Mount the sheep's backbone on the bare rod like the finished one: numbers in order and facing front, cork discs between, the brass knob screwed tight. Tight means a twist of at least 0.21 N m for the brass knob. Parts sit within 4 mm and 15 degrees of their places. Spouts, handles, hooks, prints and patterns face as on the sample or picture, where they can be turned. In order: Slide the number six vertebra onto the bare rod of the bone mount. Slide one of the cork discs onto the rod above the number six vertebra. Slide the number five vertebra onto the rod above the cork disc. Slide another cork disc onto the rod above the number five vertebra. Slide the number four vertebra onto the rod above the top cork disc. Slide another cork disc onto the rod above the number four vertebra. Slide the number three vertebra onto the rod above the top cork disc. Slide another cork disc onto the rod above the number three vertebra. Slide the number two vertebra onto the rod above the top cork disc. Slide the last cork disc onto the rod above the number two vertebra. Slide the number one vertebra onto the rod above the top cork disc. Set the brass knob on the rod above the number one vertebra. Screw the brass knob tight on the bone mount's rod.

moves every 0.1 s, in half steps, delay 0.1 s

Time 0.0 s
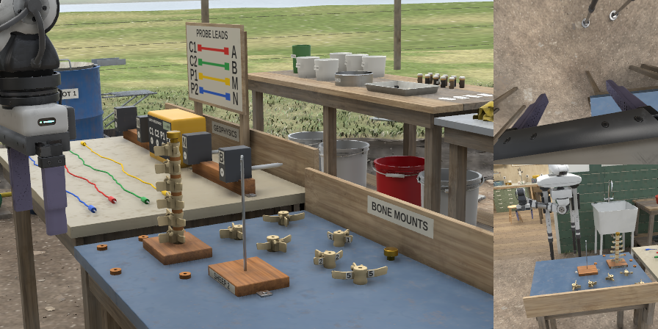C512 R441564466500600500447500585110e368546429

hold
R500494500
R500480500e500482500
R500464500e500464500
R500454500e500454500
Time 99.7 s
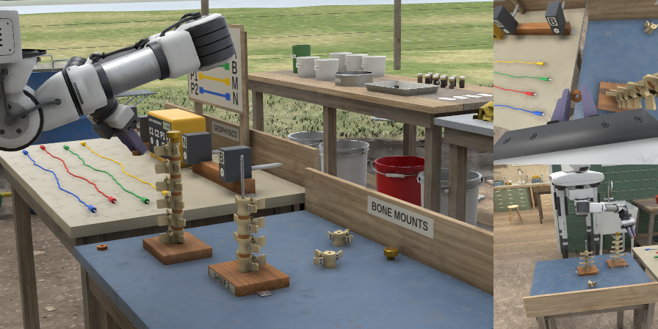C512 R437585694545577545570501429021e481523613

R530402466499528498500
R546422446500530500500
R562444429500532500500
R569468418500532500500e511484415
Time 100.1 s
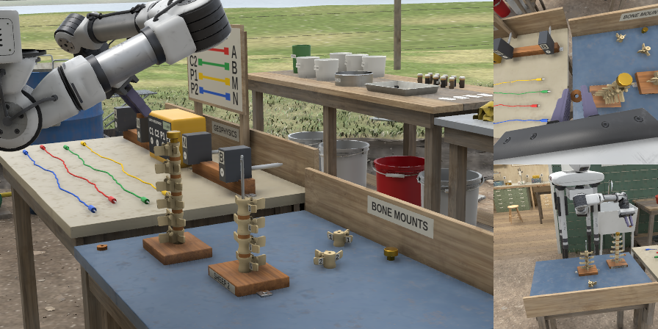C512 R443565687553577536555501417021e479514606

R574486413500532500500e512492408
R575496410499532498500
R575500410499530498500e506504401
R575502410500530500500e495496396
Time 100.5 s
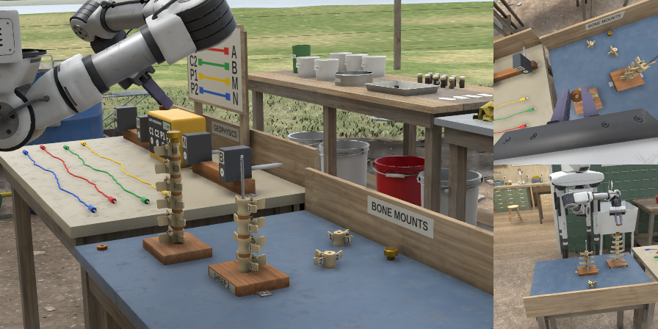C512 R458560669560577522534501406021e482513587

R575502410500530500500e490500396
R573506411500530500500e489512404
R573510411500530500500e485520408
R572512414499532498500e483518416
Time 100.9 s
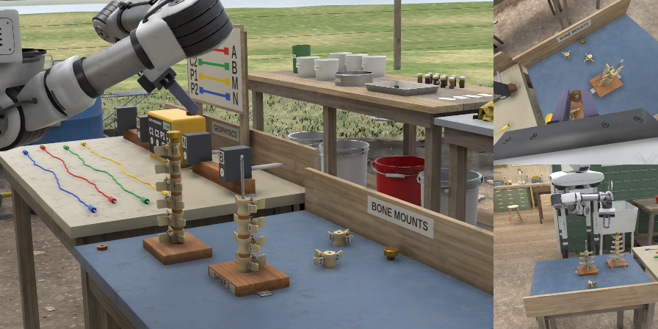C512 R474561649563577509512501401021e480514564

R568516416497532499500e481518426
R563520423498530501500e481518435
R558524430500528500500e482518441
R548532441500524500500
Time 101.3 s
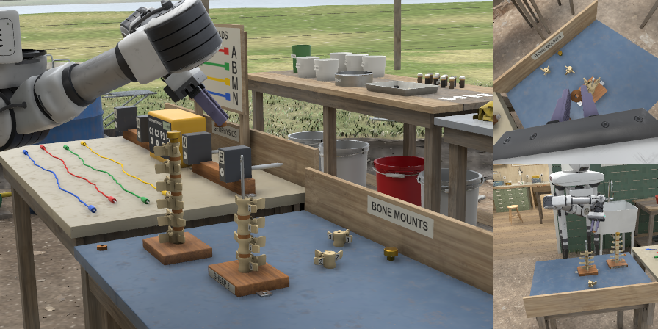C512 R489564631563577494489501401021e476518547

R537538455500518500500
R523536474499510498500
R510530488499504498500
R501520497
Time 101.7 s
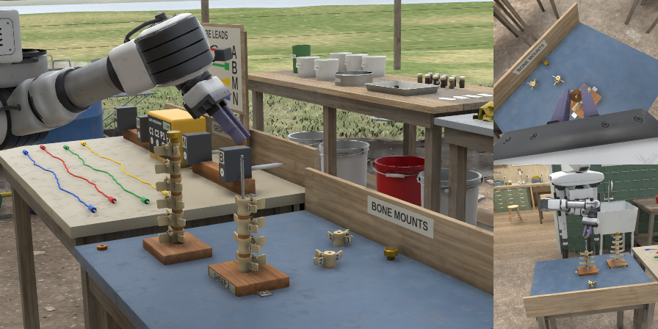C512 R497572621562577485476501403021e474523540

R500512500
hold
hold
hold
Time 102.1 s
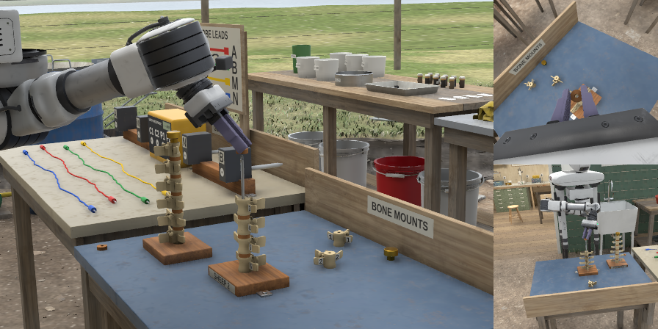C512 R497575621562577485476501403021e474524540

R500502500
R500506500
R500512500
R500516500
R498524501
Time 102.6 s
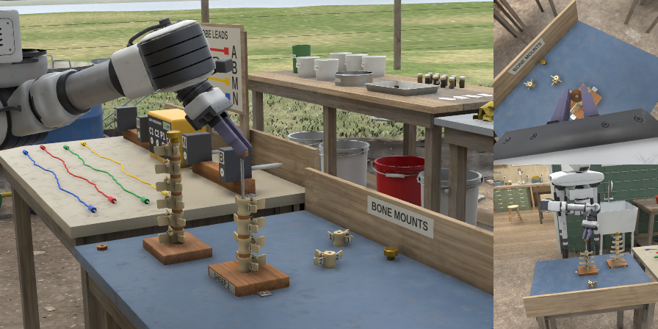C512 R497576621562577485476500403021e474525540

R498532501
R500556500
R500574500e512526505
R500572500
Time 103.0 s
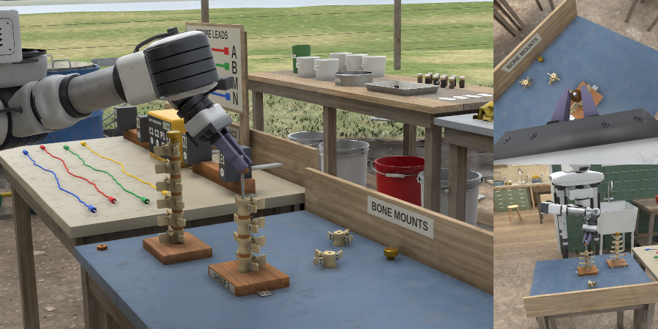C512 R497586621562577485475501403021e476528541

R500556500
R498534501
R500516500501500502520
hold
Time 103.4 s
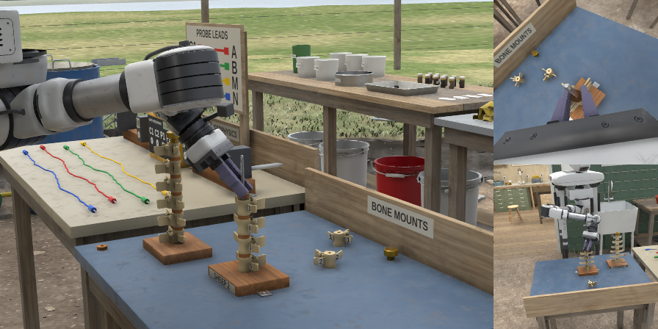C512 R497596621562577485476501403021e478533543

hold
hold
hold
hold
hold
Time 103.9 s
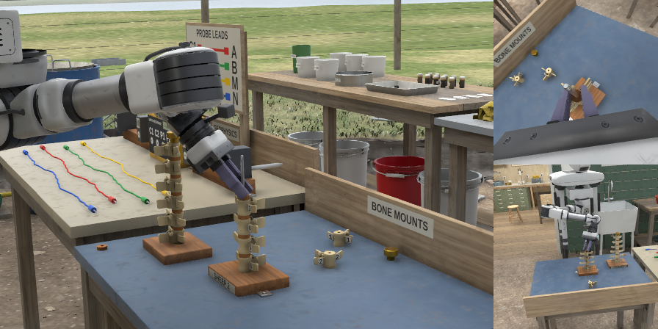C512 R497597621562577485476501403021e478534542

hold
hold
hold
R492494502e499486507
R482486505e499468514
